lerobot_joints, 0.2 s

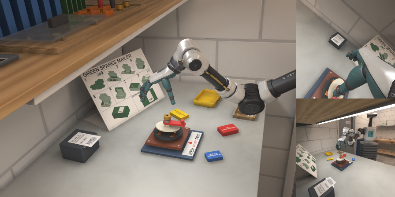R joints 41 32 97 18 -97 26, 562 -440 1092, 10 5 -99, 89 -46 7, 96, tips 15 -12 123, 21 106 124, 4 107 125, -12 107 121, -28 104 102. Torso joints 377. Base. Camera 805 564 1620, -18 -88 -45, -97 24 -8
{"j1.pos": 40.6, "j2.pos": 31.6, "j3.pos": 96.9, "j4.pos": 17.8, "j5.pos": -96.7, "j6.pos": 26.0, "grip.pos": 100, "thumb_x.pos": 15.1, "thumb_y.pos": -12.3, "thumb_z.pos": 123.0, "index_x.pos": 20.8, "index_y.pos": 106.4, "index_z.pos": 123.9, "middle_x.pos": 3.8, "middle_y.pos": 106.6, "middle_z.pos": 125.2, "ring_x.pos": -12.3, "ring_y.pos": 107.5, "ring_z.pos": 121.2, "little_x.pos": -28.2, "little_y.pos": 104.4, "little_z.pos": 102.2, "t1.pos": 376.7, "forward.pos": 0.0, "left.pos": 0.0, "turn_left.pos": 0.0}

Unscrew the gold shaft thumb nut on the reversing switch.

{"j1.pos": 40.1, "j2.pos": 32.9, "j3.pos": 97.2, "j4.pos": 13.7, "j5.pos": -101.2, "j6.pos": 29.6, "grip.pos": 100, "thumb_x.pos": 14.9, "thumb_y.pos": -12.0, "thumb_z.pos": 123.1, "index_x.pos": 20.8, "index_y.pos": 107.0, "index_z.pos": 123.9, "middle_x.pos": 3.8, "middle_y.pos": 107.0, "middle_z.pos": 125.7, "ring_x.pos": -12.3, "ring_y.pos": 107.3, "ring_z.pos": 121.3, "little_x.pos": -28.2, "little_y.pos": 104.3, "little_z.pos": 102.2, "t1.pos": 376.7, "forward.pos": 0.0, "left.pos": 0.1, "turn_left.pos": 0.0}
